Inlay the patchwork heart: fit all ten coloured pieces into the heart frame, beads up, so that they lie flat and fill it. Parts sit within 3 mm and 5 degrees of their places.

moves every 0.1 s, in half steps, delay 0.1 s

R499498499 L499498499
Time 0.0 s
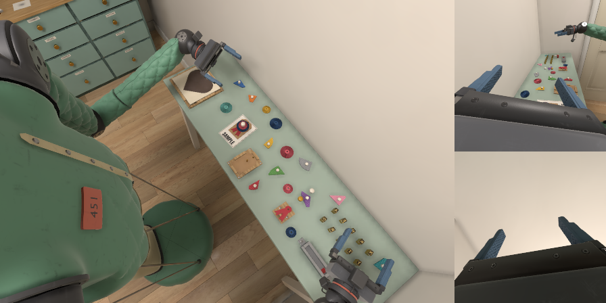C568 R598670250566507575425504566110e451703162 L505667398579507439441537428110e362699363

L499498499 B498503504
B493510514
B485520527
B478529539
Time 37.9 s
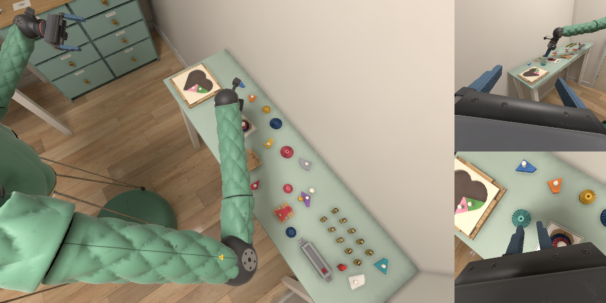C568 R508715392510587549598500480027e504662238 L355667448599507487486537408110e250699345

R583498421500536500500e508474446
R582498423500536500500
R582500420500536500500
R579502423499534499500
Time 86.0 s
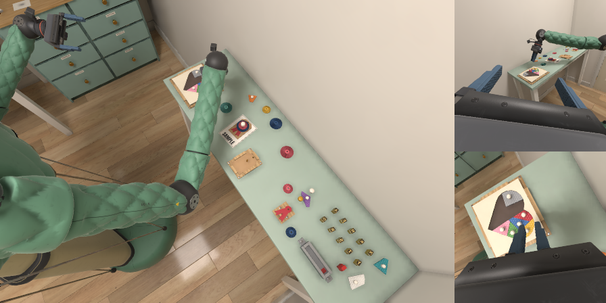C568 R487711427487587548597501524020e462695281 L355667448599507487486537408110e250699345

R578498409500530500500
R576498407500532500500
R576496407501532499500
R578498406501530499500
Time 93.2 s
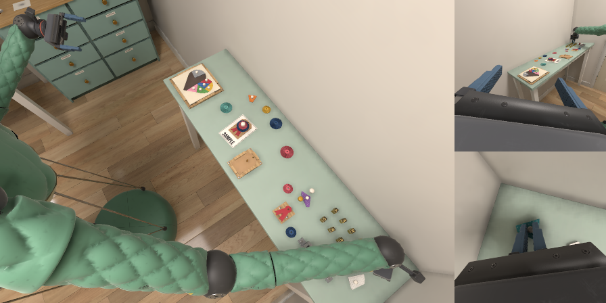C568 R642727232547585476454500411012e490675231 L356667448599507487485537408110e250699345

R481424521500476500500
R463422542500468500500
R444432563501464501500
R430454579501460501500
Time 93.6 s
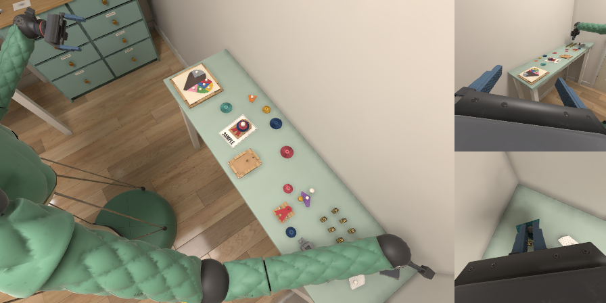C568 R636714238550585484470500405012e486677226 L356667448599507487485537408110e250699345

R427472585500460500500
R421488593500460500500
R421494593500460500500
R418498593503460500500e455522479
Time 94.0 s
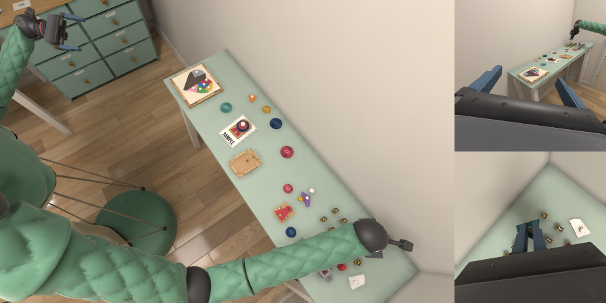C568 R621709256553585499498499400012e475684221 L356667448599507487485537408110e250699346

R418498590503460500500
R416498592501460501500
R419498591500460500500
R419498591500460500500
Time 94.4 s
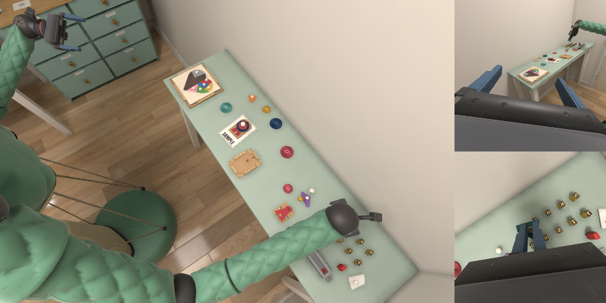C568 R604709275551585514526500404012e465688216 L356667448599507487485537408110e250699346

R416498592500460500500
R418496590501462501500
R416496592501460501500
R416496592501460501500
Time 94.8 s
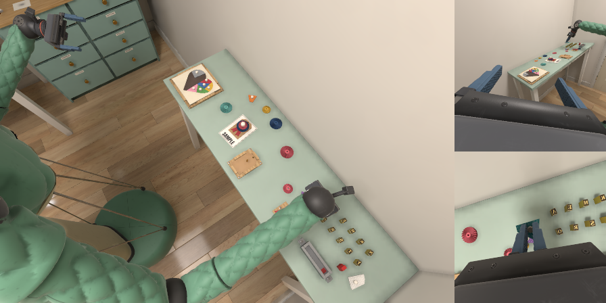C568 R585709297544585529556500417012e459690212 L356667448599507487485537408110e250699346

R416498589501462501500
R414498592501460501500
R415498590500460500500
R416496589501460499500e504504511
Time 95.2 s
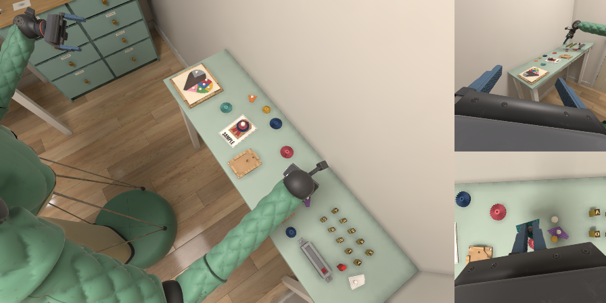C568 R570709313535585539574500433012e458690211 L356667448599507487485537408110e250699346

R415496590501460499500e507504517
R416496589501460501500e513502519
R415496587501460501500e517500523
R416496586501460501500e517500526
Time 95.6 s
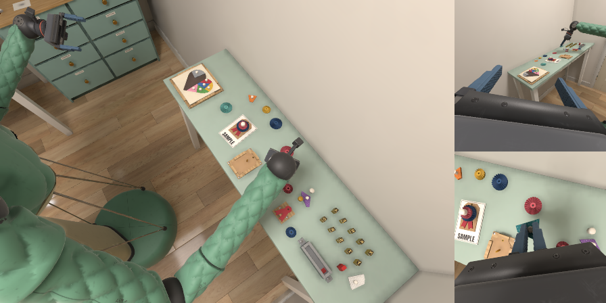C568 R551709334521585548592500460012e459691214 L356667448599507487485537408110e250699346

R415496587500460500500e520500531
R416496586500460500500e524500537
R416496586500462500500e522502541
R415496587501460501500e524502548
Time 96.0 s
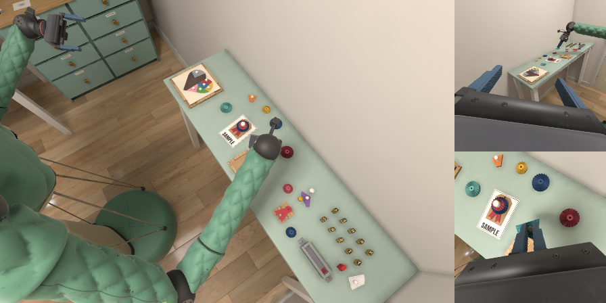C568 R535709351509585552599500484012e462691218 L356667448599507487485537408110e250699346

R417496584501462501500e523502552
R416496583500462500500e521504558
R416494583500460500500e521504564
R416496583501460501500e520502568
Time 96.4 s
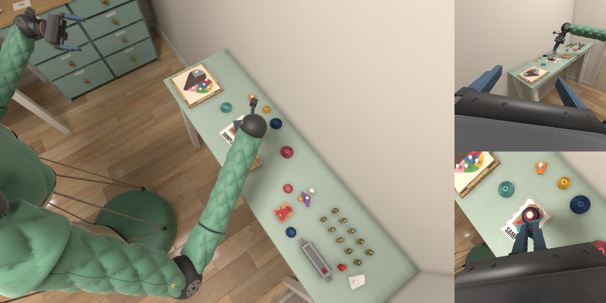C568 R517709369494585552599499512012e466691228 L356667448599507487485537408110e250699346

R416496583501462501500e519502573
R416498583500462500500e516502578
R416496583500460500500e514502584
R417496579500460500500e511500584
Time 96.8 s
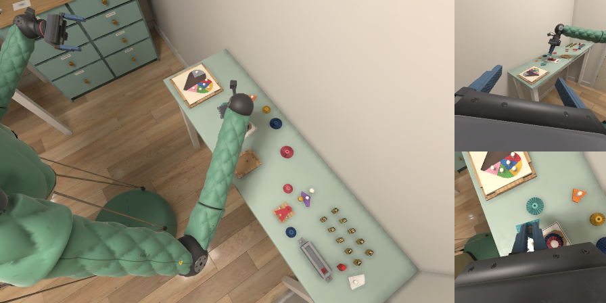C568 R500709386479585548592500540012e470692242 L356667448599507487485537408110e250699345

R416496580501460501500e508498590
R418496577501462501500e506496590
R418496580500462500500e503494596
R420496579501462499500e500492599
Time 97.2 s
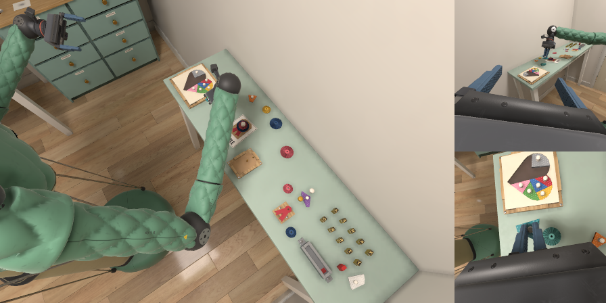C568 R480709406465585539574500567012e472691265 L355667448599507487486537408110e250699345

R418496580501462499500e496490604
R418500577500462500500
R420504576500462500500
R430514567500464500500
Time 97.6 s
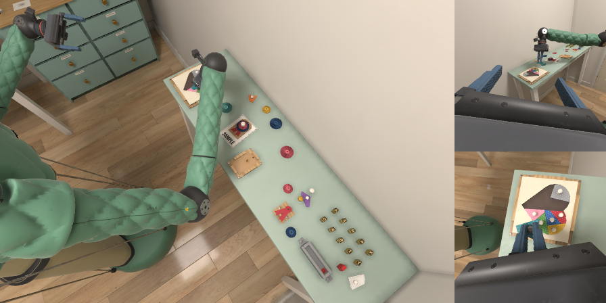C568 R463710423455585528552500585012e471689285 L355667448599507487486537408110e250699345

R440526556501468501500
R456536541501474501500
R470542524500478500500
R485538511501484499500
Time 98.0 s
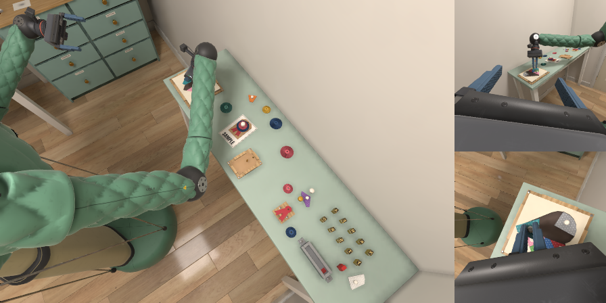C568 R453716433450585519535500593012e469687296 L355667448599507487486537408110e250699345

R495532503503488500500
R499522499
R500514497500498500500
hold
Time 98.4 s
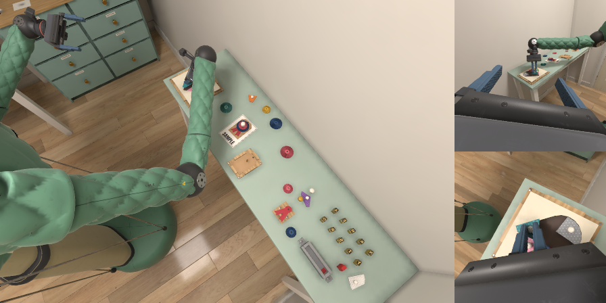C568 R452723434449585516528499596012e468686300 L355667448599507487486537408110e250699345

R500500497
hold
R500498497
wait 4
R501498496
R502498494
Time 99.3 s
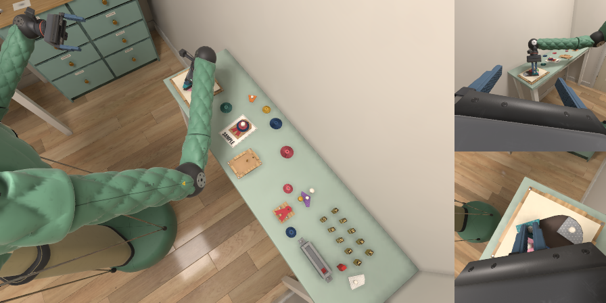C568 R452724434449585516528499596012e467686300 L355667448599507487486537408110e250699345

hold
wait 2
R500500497
R501504499
R500508500
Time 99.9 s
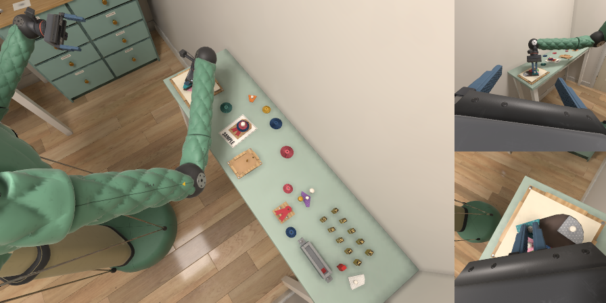C568 R452724434449585516528499596012e467686299 L355667448599507487486537408110e250699345

R500508500
R501508499
R503508497
R500506497
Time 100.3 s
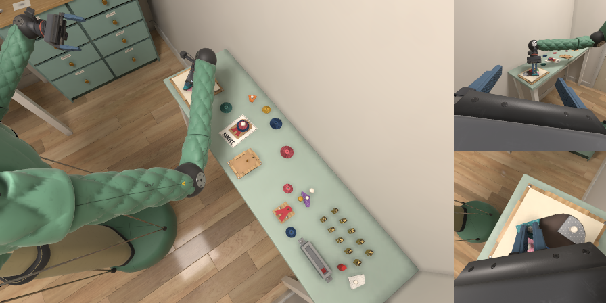C568 R452726434449585516528499596012e467686300 L355667448599507487486537408110e250699345

R498504496
R498502493
R497500492
hold
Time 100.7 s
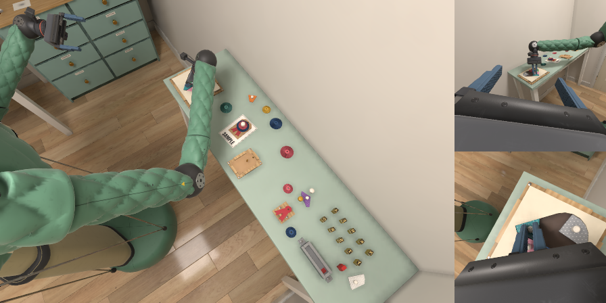C568 R452728434449585516528499596012e467687299 L355667448599507487486537408110e250699345

R498498496500500500510
R500496497500500500508
hold
R501496499
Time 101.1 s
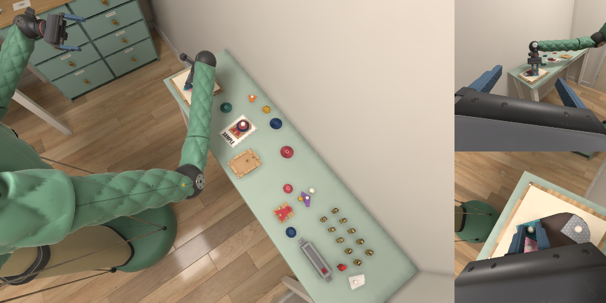C568 R452728433450585516529499596022e467687298 L355667448599507487486537408110e250699345

hold
hold
hold
R500476497
R502454494500504500500
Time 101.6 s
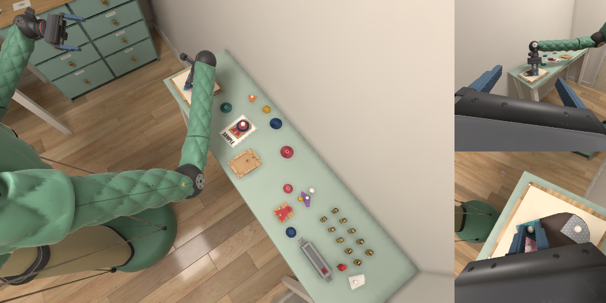C568 R452728433450585516529499596020e467687299 L355667448599507487486537408110e250699345

R514434481500512500500
R526428464500520500500
R546436442500524500500
R556456424501526501507
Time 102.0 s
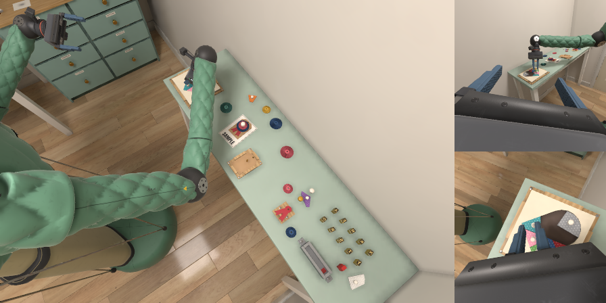C568 R455716430452585520536499593020e470687294 L355667448599507487485537408110e250699345

R564476412500528503500
R567488409499530501500e511512409
R568496411500528500500e507510410
R567498412500528500500e506506409
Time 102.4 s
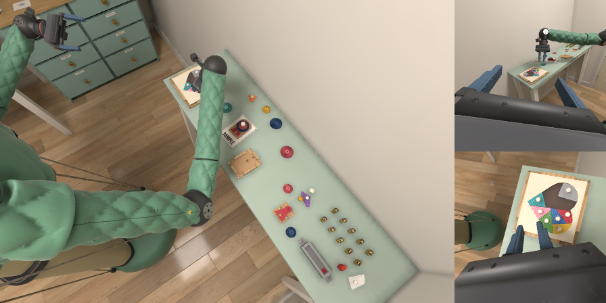C568 R468710413456585530555499584027e474689274 L355667448599507487486537408110e250699345

R568498411500528500500e506500409
R570500409500528500500e504498410
R570500409500528500500e502496411
R570500409499528501500e500494412
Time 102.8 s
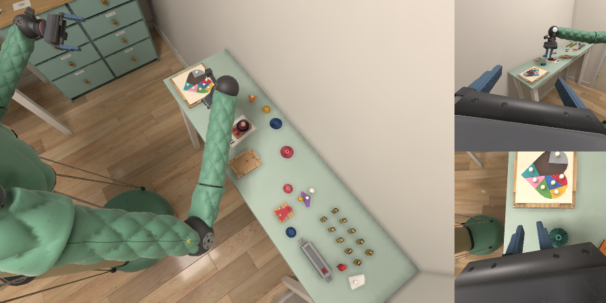C568 R482710395463585538571499571027e475690254 L355667448599507487486537408110e250699345

R568498411499528501500e499490416
R571500408500528500500e495490415
R568498408500528500500e492488418
R567500409500528500500e491486423
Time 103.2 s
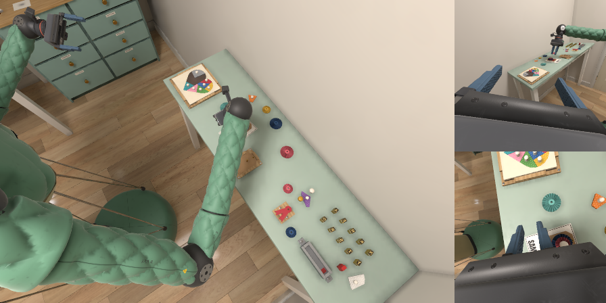C568 R497710376471585545584499555027e474688234 L355667448599507487486537408110e250699345

R567498412500528500500e490484427
R568498411499528499500e487484430
R567498412499528499500e486486434
R568498411500528500500e483486437
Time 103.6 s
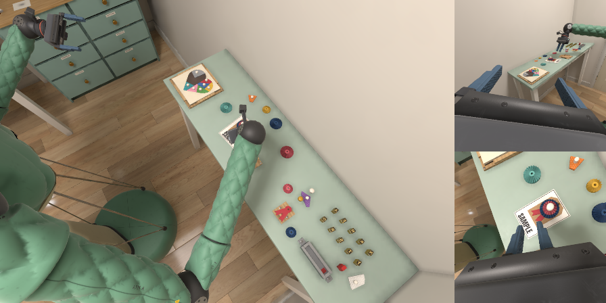C568 R512710357481585549593500536027e471684216 L355667448599507487486537408110e250699345

R567498409500528500500e481486440
R565498411500528500500e480484445
R565500411499528499500e481486449
R567498409499528499500e480486453
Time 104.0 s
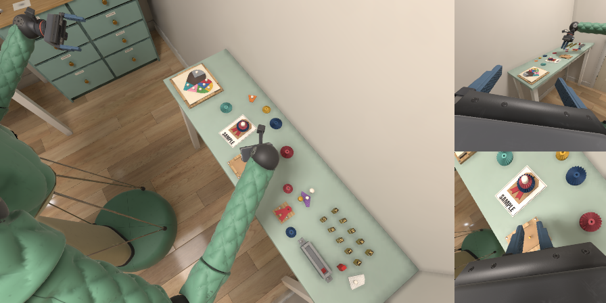C568 R528710336493585552599500514027e466680199 L356667448599507487485537408110e250699346

R568498408500528500500e479488457
R568498408500528500500e478490462
R565498411500528500500e480492469
R565498411499528499500e481492473
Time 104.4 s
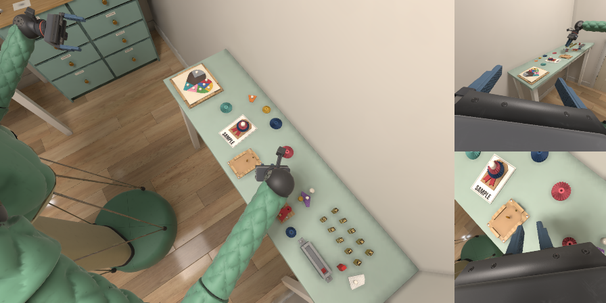C568 R541710319502585553600500496027e462678192 L356667448599507487485537408110e250699346

R565498411499528499500
R567498409499528499500
R568496408500530500500
R567496409500530500500
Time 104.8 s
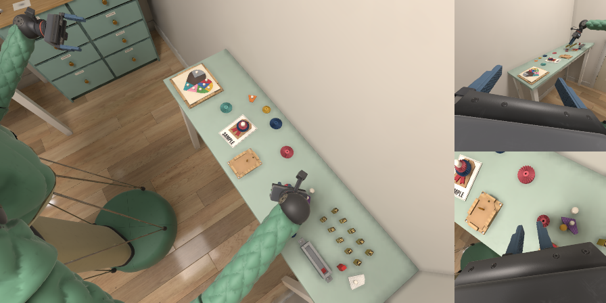C568 R557711297514585550596500473027e457676184 L356667448599507487485537408110e250699346

R568496408499530499500e490500491
R567496409499528499500
R567498407500528500500
R565496408499528499500
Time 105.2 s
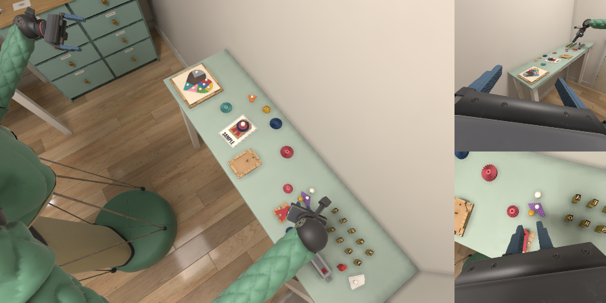C568 R571711280523585547589500455027e455676182 L356667448599507487485537408110e250699346

R565496408499528499500
R565496408499528499500
R567496407500530500500
R567496407500530500500
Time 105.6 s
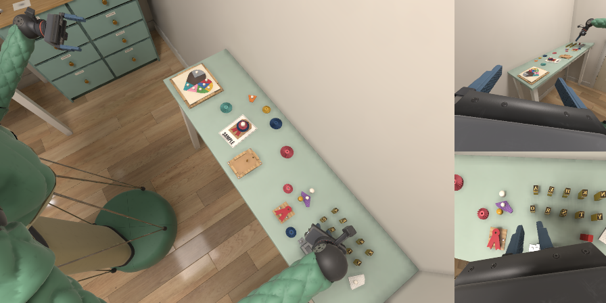C568 R585711260532585541578500438027e456674180 L356667448599507487485537408110e250699346

R565496408499528499500e519496509
R565496408499528499500
R564502410499528499500
R561508410499528499500
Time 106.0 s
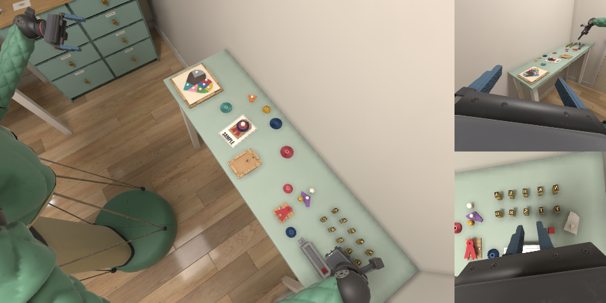C568 R600711241540585534564501423027e459673181 L356667448599507487485537408110e250699346

R556518419500526500500
R548526430500524500500
R532536451499520499500
R519540469499516499500
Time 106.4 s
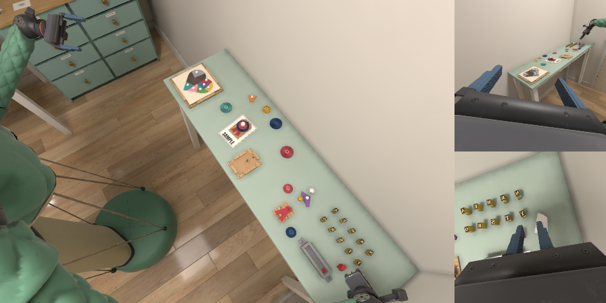C568 R612715223545585526548501412027e464671183 L356667448599507487485537408110e250699346

R508534485499512499500
R501520496
R497508500
hold
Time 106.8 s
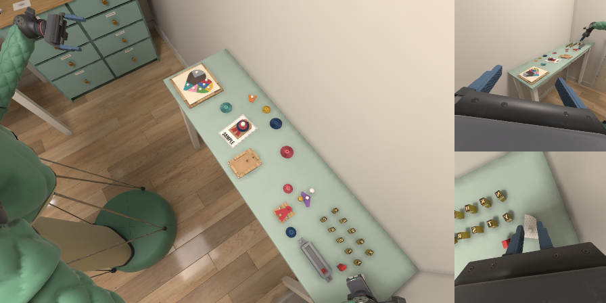C568 R615723219547585521540500409027e465673186 L356667448599507487485537408110e250699346

R497496500500502500500
hold
hold
hold
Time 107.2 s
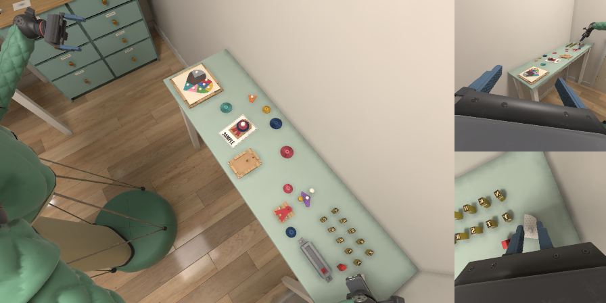C568 R615723219548585521540500408027e465673186 L356667448599507487485537408110e250699346

hold
R497494500
hold
R497494500
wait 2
R496504502
R495514503
R492520503
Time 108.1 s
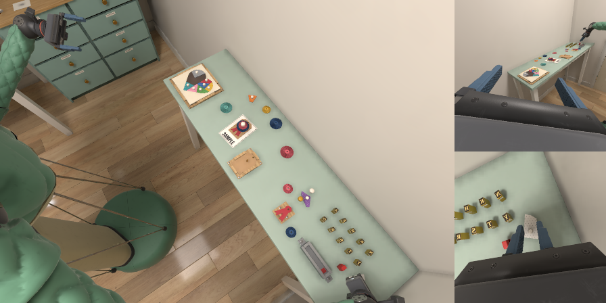C568 R615724219548585521540500408027e464673186 L356667448599507487485537408110e250699346

R493518502
R494518500
R497518500
R497512500
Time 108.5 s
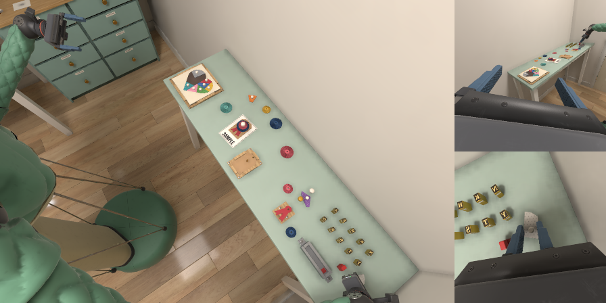C568 R614728220548585521540500408027e464675188 L356667448599507487485537408110e250699346

R497504500
hold
R497498500500500500480
hold
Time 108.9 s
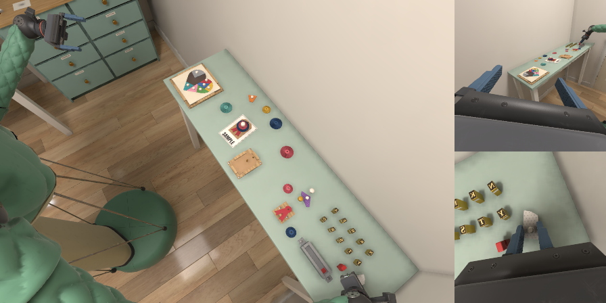C568 R614731220548585521540500408027e464675188 L356667448599507487485537408110e250699346

hold
hold
hold
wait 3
R496478499
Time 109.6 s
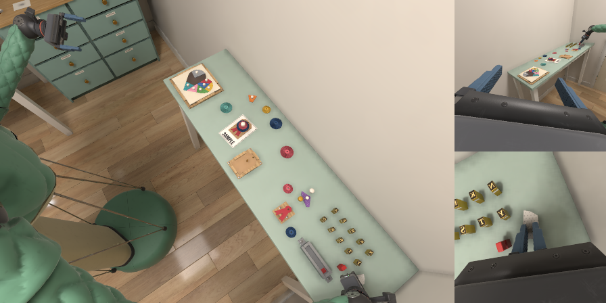C568 R614731220548585521540500408012e464675188 L356667448599507487485537408110e250699346

R496460502
R492438509500498500500
R484424521500496500500
R469420544
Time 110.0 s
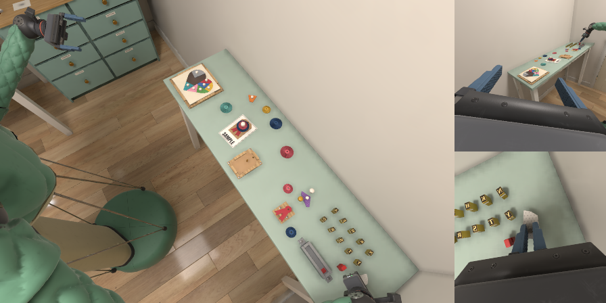C568 R613722221547586521540500409012e463674186 L356667448599507487485537408110e250699346

R453432565500496500500
R441454582
R435472592500496500500
R435488595
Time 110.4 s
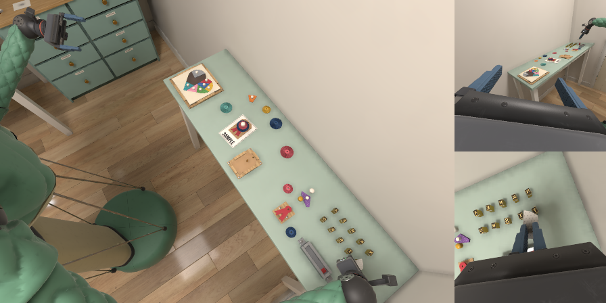C568 R601710238547586522543500410012e458676184 L356667448599507487486537408110e250699346

R436494593500496500500
R434498596503496500500
R433498593503496500500e476530530
R431498596500496500500e479532532
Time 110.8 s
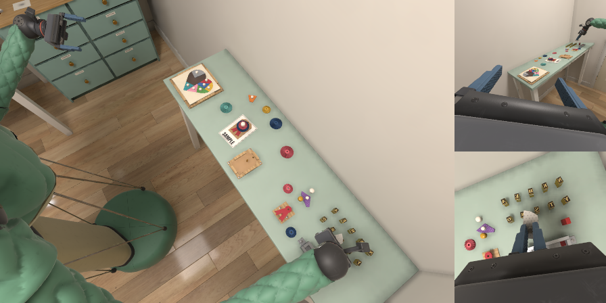C568 R590710255547585523544500410012e453680187 L356667448599507487485537408110e250699346

R434494596500496500500
R434496596500496500500
R435496595500496500500
R432498595500496500500
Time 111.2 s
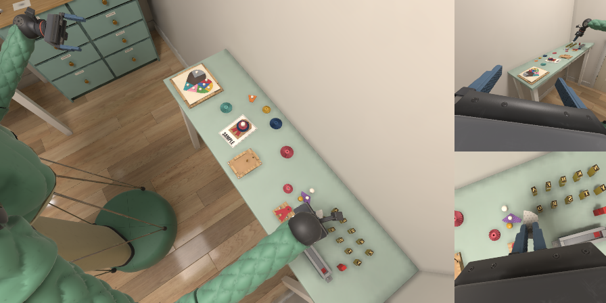C568 R575710278546585524547499412012e448687195 L356667448599507487485537408110e250699346

R432496595501496501500
R433496593501496501500
R435496592500496500500
R435496595500496500500
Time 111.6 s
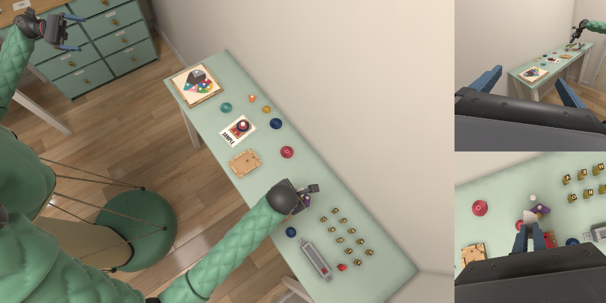C568 R561710298545586525549500413012e445692203 L356667448599507487485537408110e250699346

R434498596500496500500
R432496595
R433496593501496499500
R433496593
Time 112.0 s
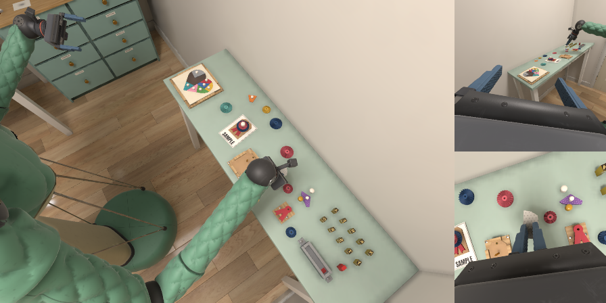C568 R547710319545585526551499414012e443698213 L356667448599507487485537408110e250699346

R432498595501496501500
R436498593501496501500
R434498596501496501500
R435496592500496500500
